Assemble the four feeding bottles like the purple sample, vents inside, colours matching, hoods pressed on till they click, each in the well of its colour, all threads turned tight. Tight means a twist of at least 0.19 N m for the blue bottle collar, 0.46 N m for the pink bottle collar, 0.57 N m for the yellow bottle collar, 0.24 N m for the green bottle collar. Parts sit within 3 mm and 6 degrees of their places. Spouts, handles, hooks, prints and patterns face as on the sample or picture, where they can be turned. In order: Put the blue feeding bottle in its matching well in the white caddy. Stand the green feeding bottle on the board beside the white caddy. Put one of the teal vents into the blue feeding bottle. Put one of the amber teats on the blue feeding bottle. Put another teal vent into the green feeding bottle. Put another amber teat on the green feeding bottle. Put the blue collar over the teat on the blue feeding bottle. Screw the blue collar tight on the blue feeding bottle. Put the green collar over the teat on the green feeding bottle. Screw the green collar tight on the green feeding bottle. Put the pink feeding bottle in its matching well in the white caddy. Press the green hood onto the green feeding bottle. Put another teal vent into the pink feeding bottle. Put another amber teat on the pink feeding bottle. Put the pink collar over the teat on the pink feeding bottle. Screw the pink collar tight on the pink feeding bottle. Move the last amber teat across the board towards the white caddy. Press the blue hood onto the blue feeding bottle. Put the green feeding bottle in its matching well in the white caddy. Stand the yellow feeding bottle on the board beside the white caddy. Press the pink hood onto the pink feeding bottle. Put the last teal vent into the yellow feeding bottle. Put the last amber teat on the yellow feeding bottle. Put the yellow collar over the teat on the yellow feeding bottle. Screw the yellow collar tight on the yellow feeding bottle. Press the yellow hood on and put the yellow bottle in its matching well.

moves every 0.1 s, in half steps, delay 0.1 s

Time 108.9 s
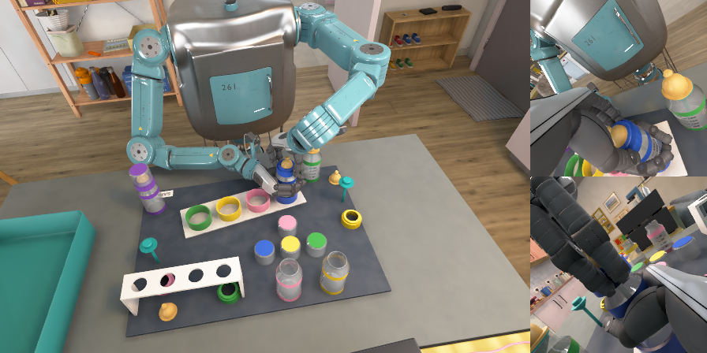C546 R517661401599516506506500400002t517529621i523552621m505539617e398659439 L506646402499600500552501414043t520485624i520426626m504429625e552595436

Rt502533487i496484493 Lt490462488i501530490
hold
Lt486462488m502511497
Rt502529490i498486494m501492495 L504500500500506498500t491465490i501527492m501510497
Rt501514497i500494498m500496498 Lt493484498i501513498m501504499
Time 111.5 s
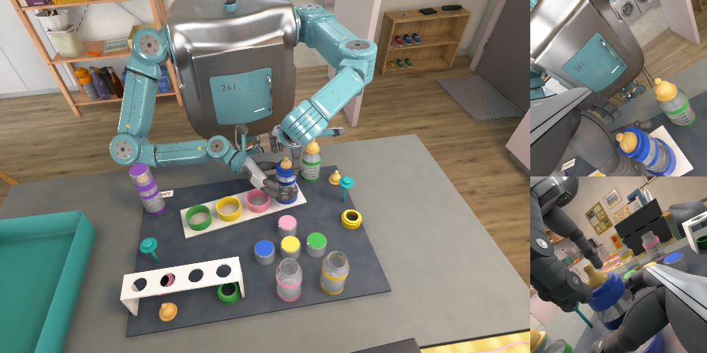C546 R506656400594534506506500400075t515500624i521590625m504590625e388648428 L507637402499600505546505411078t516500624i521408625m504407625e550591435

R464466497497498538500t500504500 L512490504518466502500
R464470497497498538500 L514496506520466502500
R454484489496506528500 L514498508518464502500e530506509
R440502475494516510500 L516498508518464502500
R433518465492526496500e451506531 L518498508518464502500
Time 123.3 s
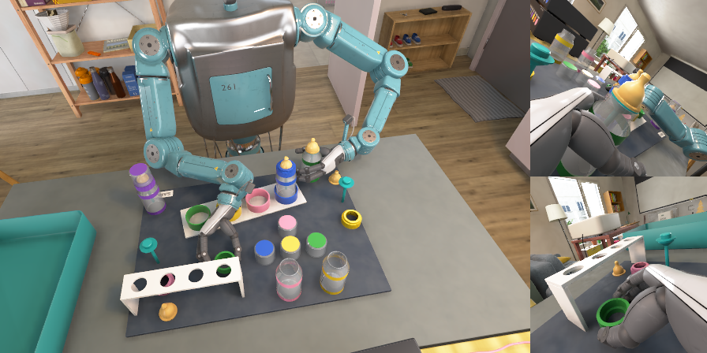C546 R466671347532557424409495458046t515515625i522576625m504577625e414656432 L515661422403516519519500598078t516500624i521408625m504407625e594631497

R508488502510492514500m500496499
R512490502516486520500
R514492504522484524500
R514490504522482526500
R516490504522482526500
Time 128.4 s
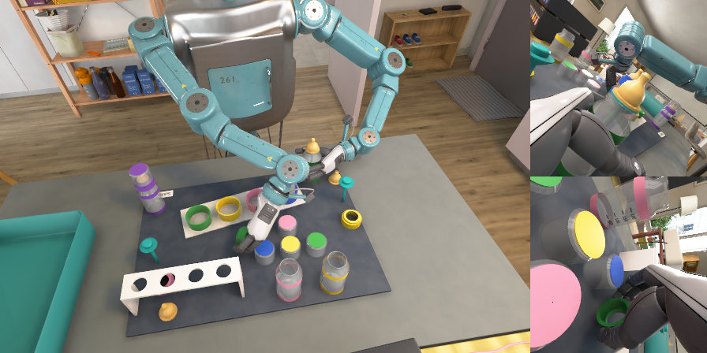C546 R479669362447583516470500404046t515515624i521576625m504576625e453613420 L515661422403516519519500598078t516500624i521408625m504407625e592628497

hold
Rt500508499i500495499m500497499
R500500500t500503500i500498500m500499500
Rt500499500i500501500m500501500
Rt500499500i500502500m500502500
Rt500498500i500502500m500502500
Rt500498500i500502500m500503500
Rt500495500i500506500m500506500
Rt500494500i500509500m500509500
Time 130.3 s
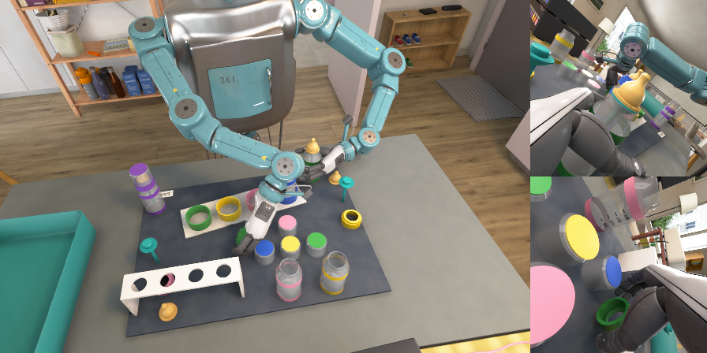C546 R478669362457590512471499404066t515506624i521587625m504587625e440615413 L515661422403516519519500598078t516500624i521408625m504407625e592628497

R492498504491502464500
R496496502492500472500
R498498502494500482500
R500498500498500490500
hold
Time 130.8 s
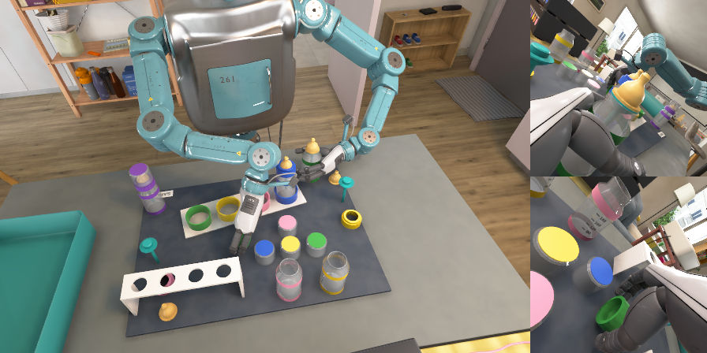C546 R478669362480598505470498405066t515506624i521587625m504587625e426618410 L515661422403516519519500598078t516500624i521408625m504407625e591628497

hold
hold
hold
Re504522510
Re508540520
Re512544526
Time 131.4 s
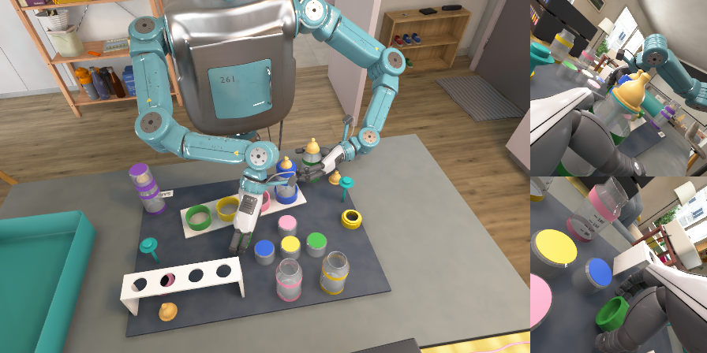C546 R478669362481598505470499405066t515506624i521587625m504587625e427623412 L515661422403516519519500598078t516500624i521408625m504407625e592628497

Re514540526
Re516538526
hold
hold
Re504504506
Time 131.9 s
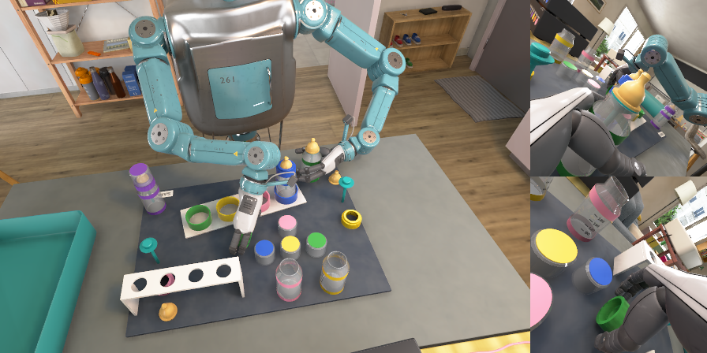C546 R478669362481598505470499405066t515506624i521587625m504587625e430629417 L515661422403516519519500598078t516500624i521408625m504407625e592628497

hold
hold
R498502500
R498502500498500498500
R498500500496502492500
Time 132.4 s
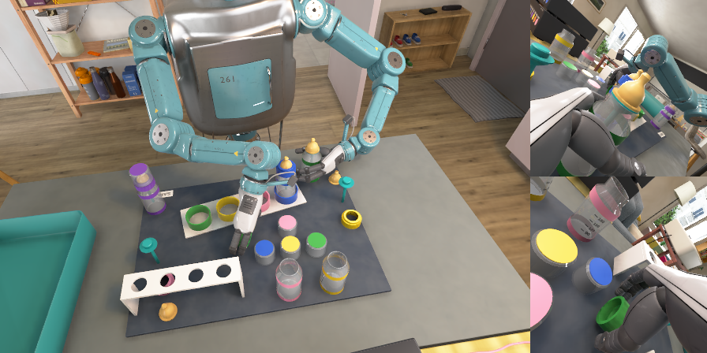C546 R478669362481598505470499405066t515506624i521587625m504587625e430630418 L515661422403516519519500598078t516500624i521408625m504407625e591628497

R498498500496502484500
R496500502496500482500
R494500502494500480500
R494500502492500472500
R494498502489502466500
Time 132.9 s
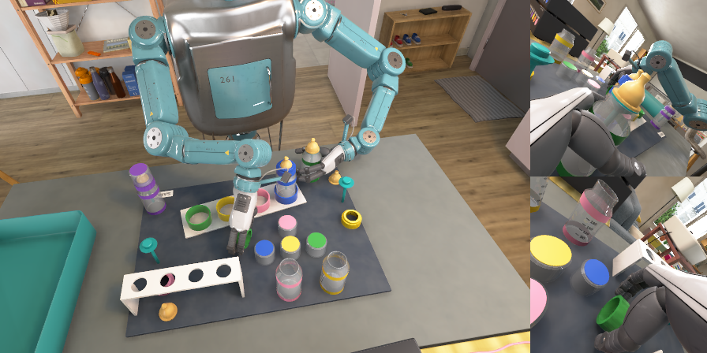C546 R478669362496600500469498405066t515506624i521587625m504587625e421636419 L515661422403516519519500598078t516500624i521408625m504407625e591628497

R492500502489502464500
R492500502487500464500
R492502502487500464500
R492502502487502464500
R494502500489502464500e450524527
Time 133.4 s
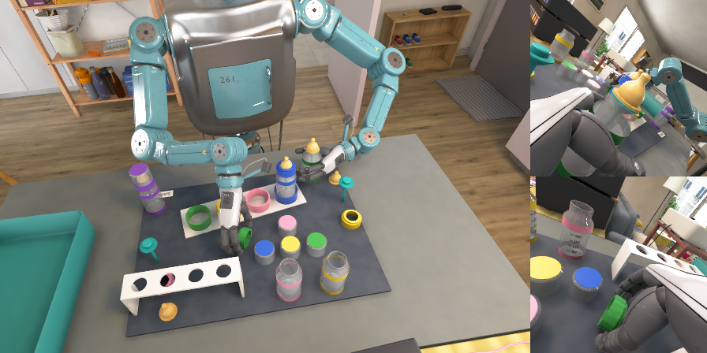C546 R477669363528595489468498405066t515506624i521587625m504587625e408644426 L515661422403516519519500598078t516500624i521408625m504407625e591628497

R494502502489500464500
R494502502489500464500
R494502502487502464500
R494502502487502464500
R494504502489500466500
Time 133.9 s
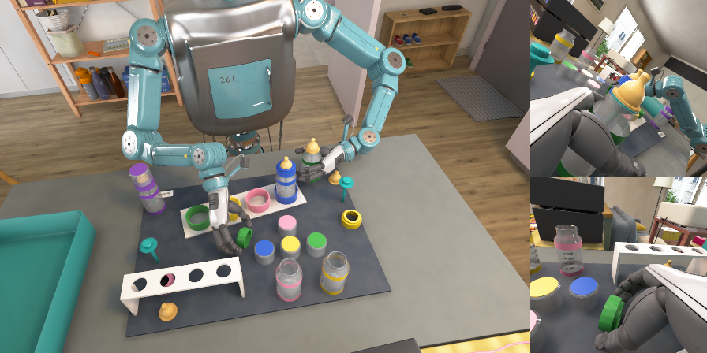C546 R477668363556580479466499406066t515506624i521587625m504587625e397650436 L515661422403516519519500598078t516500624i521407625m504407625e592628497

R494504500492500474500
R496502500494500480500
R498502500494502482500
R498502502496502484500
hold
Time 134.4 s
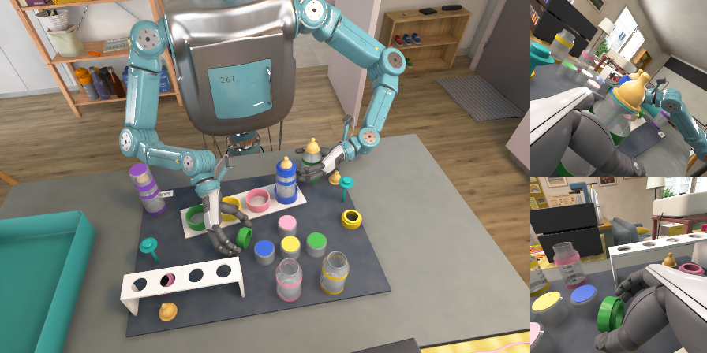C546 R476668363571565473465499406066t515506624i521587625m504587625e393653443 L515661422403516519519500598078t516500624i521408625m504407625e592628497

hold
hold
R502502498t500503500i500498500m500498500
Rt500507500i500495500m500495500
R502502498
Rt500506500i500495500m500495500
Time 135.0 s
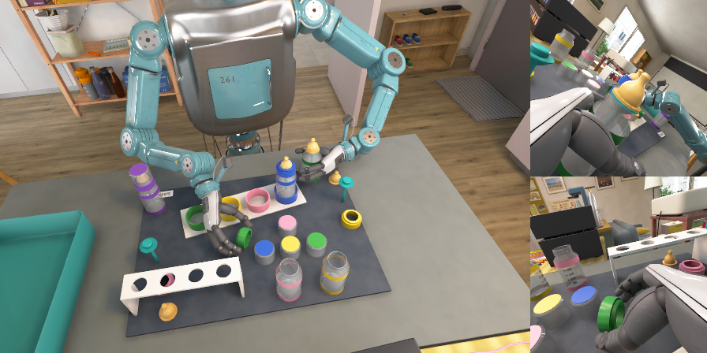C546 R476669363573563473465499406059t515510624i521584625m504584625e393654443 L515661422403516519519500598078t516500624i521408625m504407625e592628497

Rt500504500i500495500m500495500
Rt500504500i500495500m500495500
Rt500504500i500495500m500495500
Ri500495500m500495500
Rt500499500i500499500m501500500
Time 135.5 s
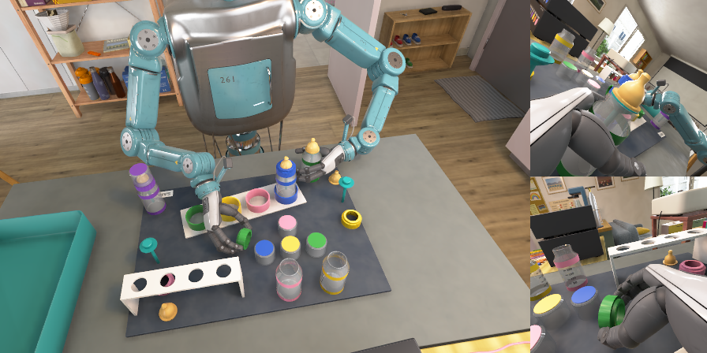C546 R476669362573563473465499406048t515515624i521578625m504577625e393654443 L515661422403516519519500598078t516500624i521408625m504407625e592628497

R500498500498498500500t500504500i500498500m501500500
R500486500494496502500t501509499i500496499m500499499e490494492
R500470500490494504500t501512499i499494499m500497499e488490488
R504446504482490510500e486484482
R508426508476486514500i499493499m500495499e486480476
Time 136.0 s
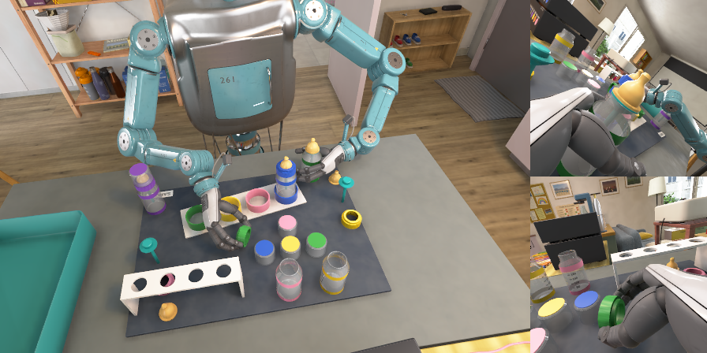C546 R477663363572563471470491405046t515516624i521577625m504577625e391652441 L515661422403516519519500598078t516500624i521407625m504407625e592628497

R512414510470482517500e487476470
R516412512470482517500t500511498e489474468
R518412516470482517500e491472468
R520416520470482517500e493472468
R522430524470480517500
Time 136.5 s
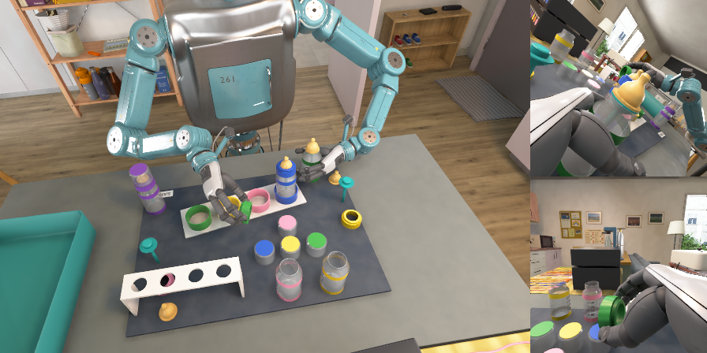C546 R481640366567566465488462408046t515516624i521577625m504577625e388645433 L515661422403516519519500598078t516500624i521408625m504407625e591628497

R526444528472478518500
R527460530476476518500
R525472530478474520500
R525482530478474520500
R527488534480474520500
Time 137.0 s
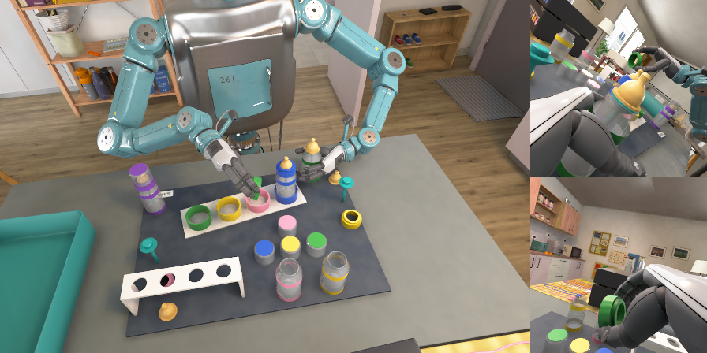C546 R487630373562569464516443419046t515516624i521577625m504577625e387638426 L515661422403516519519500598078t516500624i521408625m504407625e592628497

R529492538480474522500
R531492537480474522500
R531492539480474520500
R531492539480474520500
R531492539480472522500e508466472
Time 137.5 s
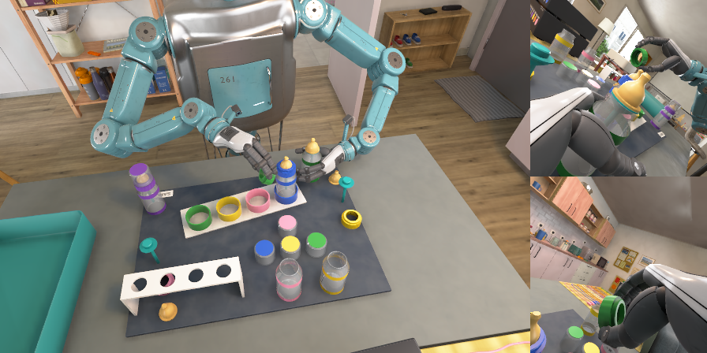C546 R495628383556575464545436437046t515516624i521577625m504577625e388633421 L515661422403516519519500598078t516500624i521408625m504407625e592628497

R531492539480472522500e509462470
R531494539480474520500e514464472
R531494539480474520500e520468474
R531492539480474522500e524466474
R531492539480474522500e526462476
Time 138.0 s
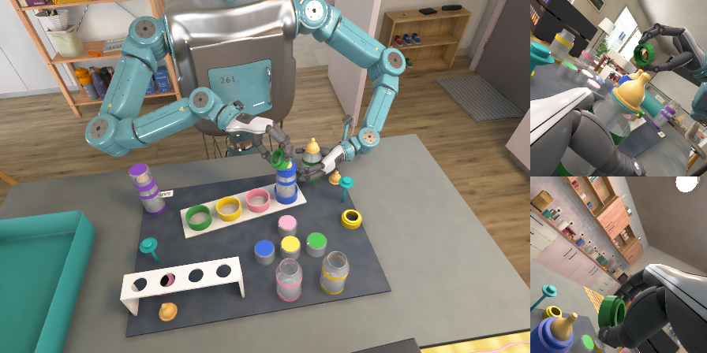C546 R503627394549579463570439463046t515516624i521577625m504577625e392624414 L515661422403516519519500598078t516500624i521408625m504407625e592628497

R531492539480474520500e528460476
R531494541480474520500
R531494539480474522500
R533492539480474522500
R531494541480474522500
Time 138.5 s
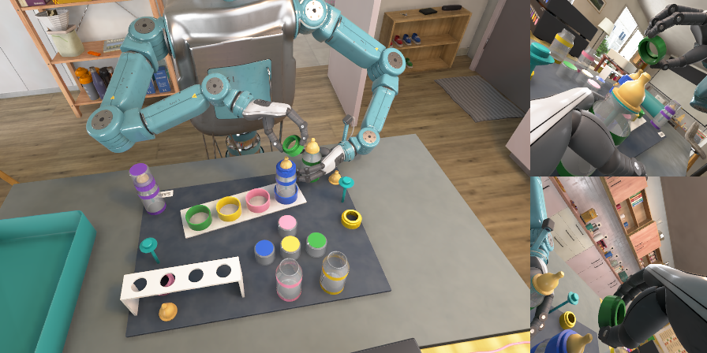C546 R511625404542581459587451491046t515516624i521577625m504577625e401613407 L515661422403516519519500598078t516500624i521407625m504407625e592628497

R531494541480474520500
R531496539480474520500
R529498538480474522500
R527502538480474522500
R527508534480474522500
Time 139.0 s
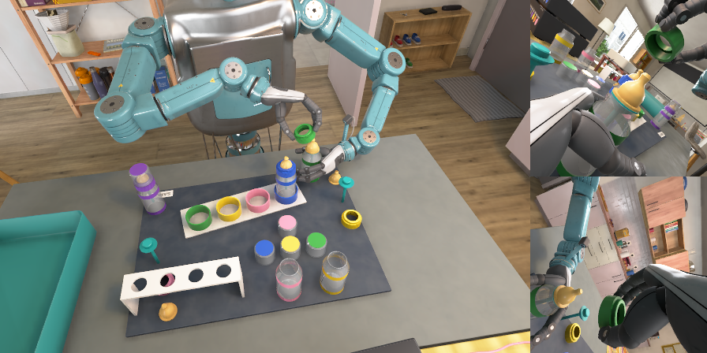C546 R519625414536581453593470520046t515516624i521577625m504577625e412601404 L515661422403516519519500598078t516500624i521407625m504407625e592628497

R525516532480474522500
R520520528480474520500
R518526526482474520500
R514532522482476520500
R510528516486482516500
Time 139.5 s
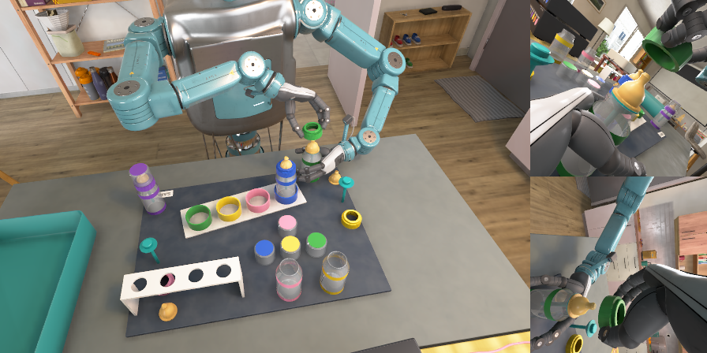C546 R524630420532579447589494545046t515516624i521577625m504577625e422593404 L515661422403516519519500598078t516500624i521408625m504407625e592628497

R506518510492488510500e516484502
R504508504496494504500e508488502
hold
R500500500
Rt499511499m500496500
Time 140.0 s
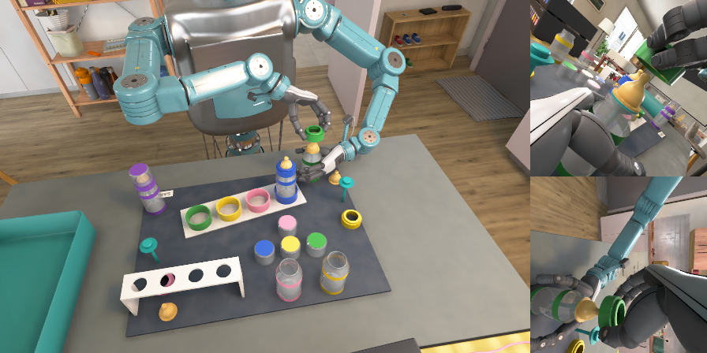C546 R525633422531578446587500550046t515516624i521577625m504577625e425591404 L515661422403516519519500598078t516500624i521408625m504407625e591628497

hold
R500508500
R498524498
R498538498
R498544498
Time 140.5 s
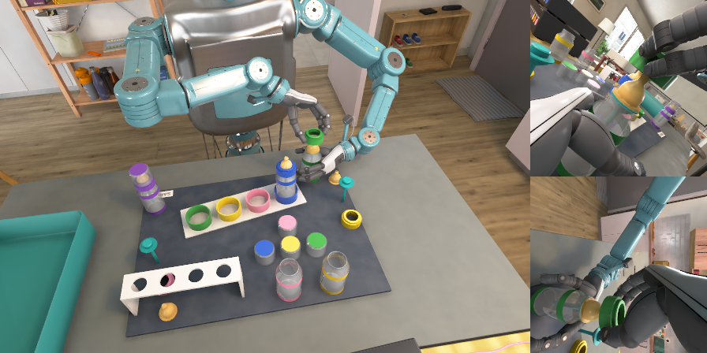C546 R525637421531578446587500550046t513516624i521577625m504577626e424595404 L515661422403516519519500598078t516500624i521408625m504407625e591628497

R498538500
R498528500
R500518500
R502508500
R502506502
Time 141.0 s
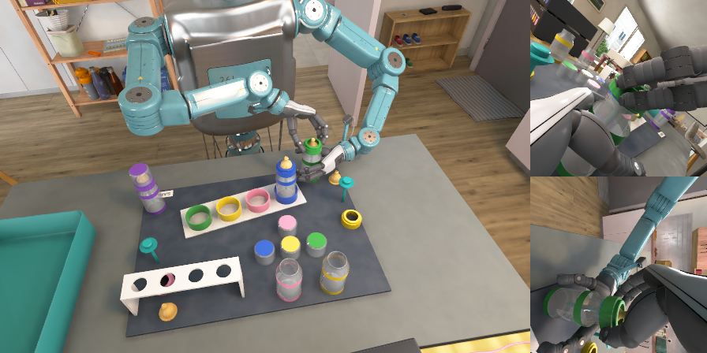C546 R524644421531578446587500550046t513516624i521577625m504577626e424599405 L515661422403516519519500598078t516500624i521408625m504407625e591628497

R500512502t502511499
R500514500
hold
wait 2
Rt501506500i500497500m500498500 Lt499495500i500505500m500505500
Rt501500500i500499500m500499500
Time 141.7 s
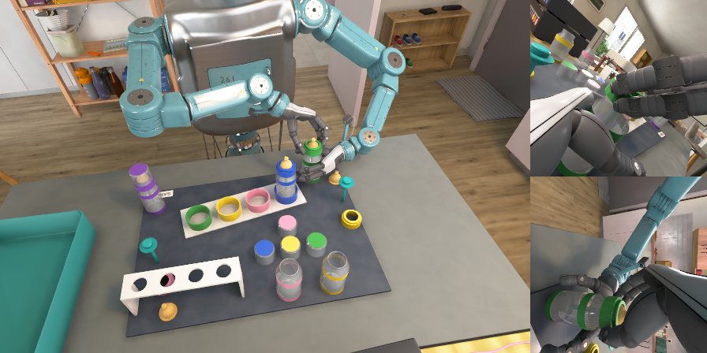C546 R525645421531578446587500550046t513516624i521577625m504577626e424601405 L515661422403516519519500598078t516499624i521408625m504407625e591628497

Rt500499500i500501500m500501500 Li500505500m500505500
Rt500499500i500502500m500502500 Lt500496500i500505500m500505500
Rt500498500i500503500m500503500 Lt500496500i500505500m500505500
Rt500498500i500503500m500503500 Lt500496500i500505500m500505500
Rt501493500i500507500m500508500 Lt500496500i500505500m500505500
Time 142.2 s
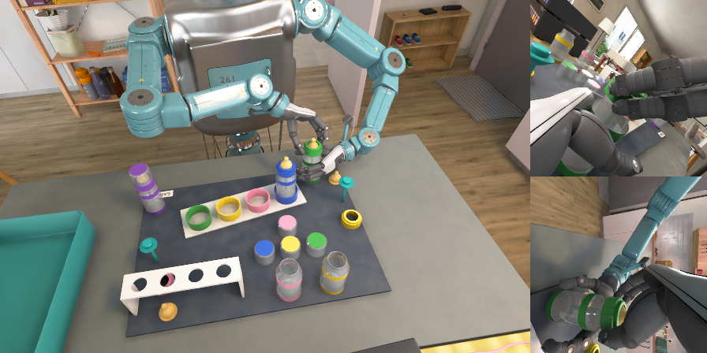C546 R524646421531578446587500550051t513513625i521579625m503579626e424601405 L515661422403516519519500598062t515493624i521416625m504415625e591628497

Rt502495500m500506500 Lt500496500i500505500m500505500
Lt500496500i500505500m500505500
Rm501501499 Lt500496500i500505500m500505500
Lt500496500i500505500m500505500
Lt500496500i500505500m500505500
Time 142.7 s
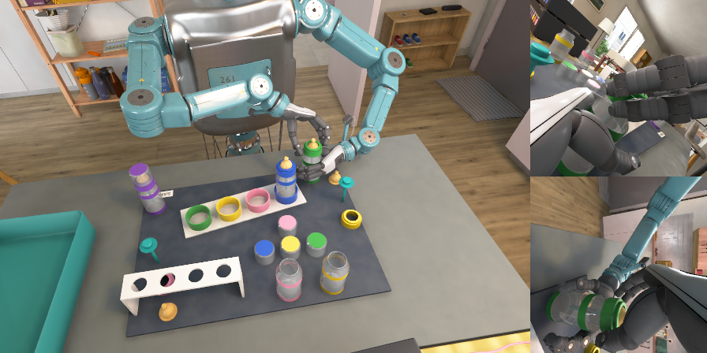C546 R525646421531578446587500550062t515508625i521585625m504586625e424601405 L515661422403516519519500598050t515487624i521423625m504423625e591628497

Lt500496500i500505500m500505500
Lt500496500i500505500m500505500
Lt500495500i500505500m500505500
Lt500495500i501500500m500505500
Lt501500500m500505500
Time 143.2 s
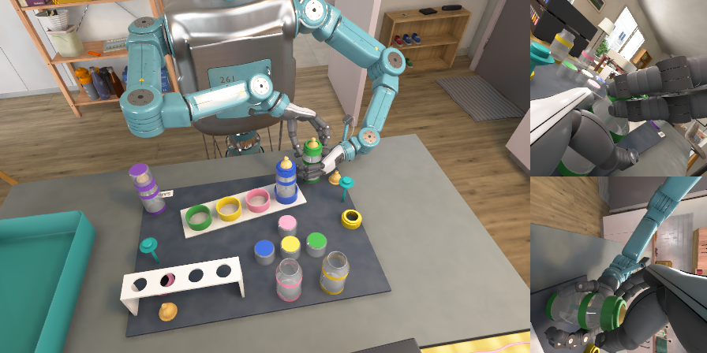C546 R525646421531578446587500550063t515508625i521586625m504586625e424601405 L515661422403516519519500598036t515481624i521430625m504430625e591628497

Lt500502500m500505500
Lt500502500m500505500
Lm500505500
Lm500505500
Lm500505500
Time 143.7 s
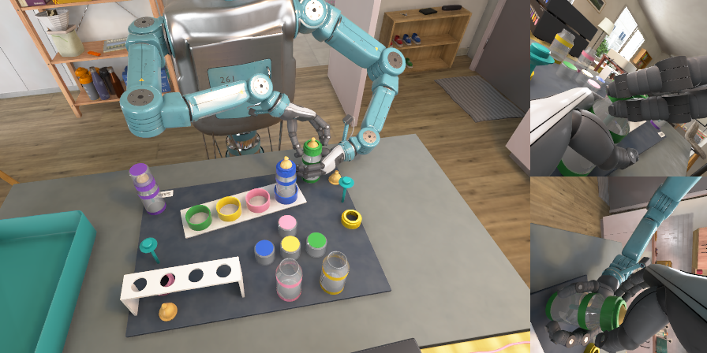C546 R525646421531578446587500550063t515508625i521586625m504586625e424601405 L515661422403516519519500598034t515482624i522428625m504438625e591628497

Lm500505500
Lm500505500
Lm500505500
Lm500505500
Lm500505500
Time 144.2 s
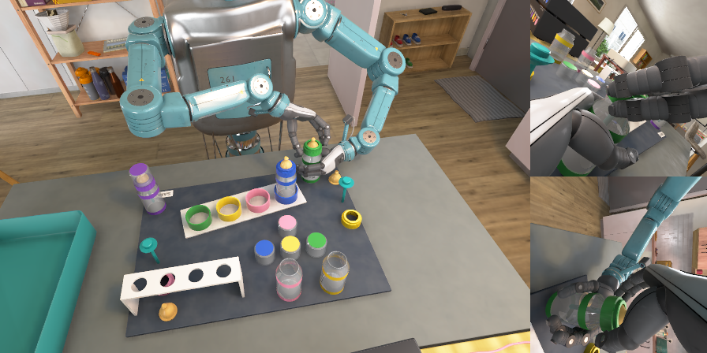C546 R525646421531578446587500550063t515508625i521586625m504586625e424601405 L515661422403516519519500598030t515482624i522428625m504445625e591628497

Lt500489499i499506499m500502499
Lt502471493i499517496m501506496
Lt504458484i499526491m501511493
R496494504 Lt504462483i499524490m501513492
R492482512 L496500500t503469486i499519492
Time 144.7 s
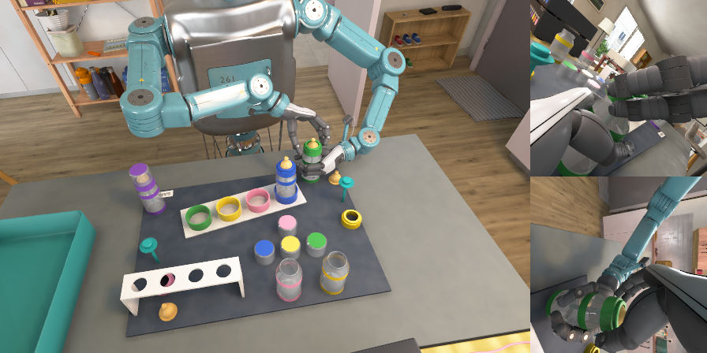C546 R524646422531578446587500550063t515508625i521586625m504586625e424601405 L515661422403516519519500598006t516467621i521441622m505452622e591628497

R490468518502498502500 Li499513495
R490456518506496506500 L498500502i500511497m501506497
R492460512512492512500 Lm501505498
R498472502518488516500
R504482492522484520500
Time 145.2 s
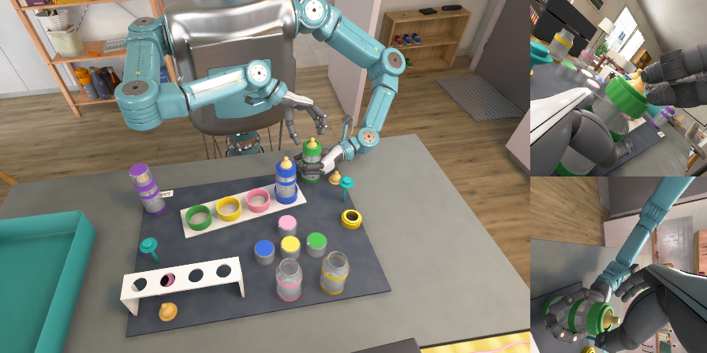C546 R522637426529583452585502553063t515508625i521586625m504586625e424591404 L515661422403516519519500598005t515468621i521443621m506454620e591628497

R506484490524484522500
R508482490526484522500
R508482488526484522500
R510484486526482522500
R510486488526482524500
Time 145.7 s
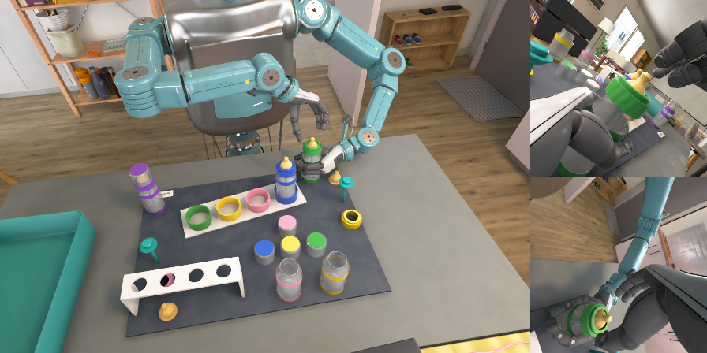C546 R523633423517595475575503566063t515508625i521586625m504586625e430588405 L515661422403516519519500598005t515468621i521443621m505453621e591628497

R510486490524482522500
R508488490522484520500
R506490490518488516500e542494515
R504492492514492512500e534488513
R504494494508494508500e524490512
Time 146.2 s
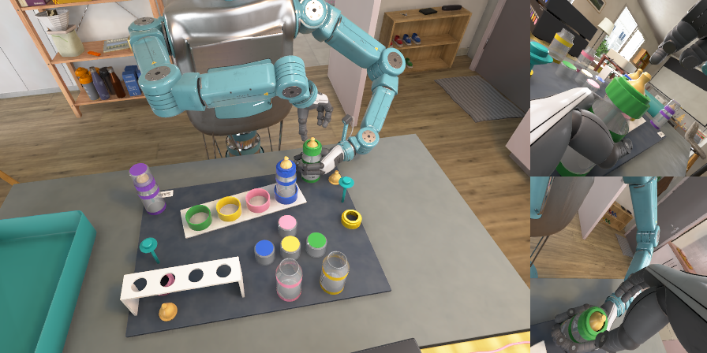C546 R525630421503600497565500576063t515508625i521586625m504586625e441588409 L515661422403515519519500598005t515468621i521443621m505453621e592628497

hold
hold
Lt504469486
hold
R500502500
R500510500
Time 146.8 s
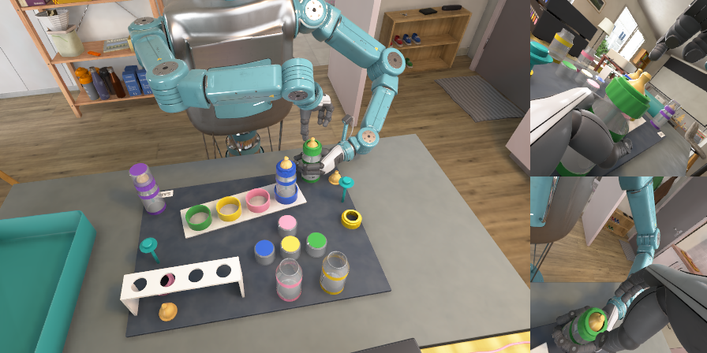C546 R525630421500600500563500577063t515508625i521586625m504586625e443588410 L515661422403515519519500598004t516467620i521443621m505453621e591628497

R498522500
R498538500
R500550500
R500552500
R500546502
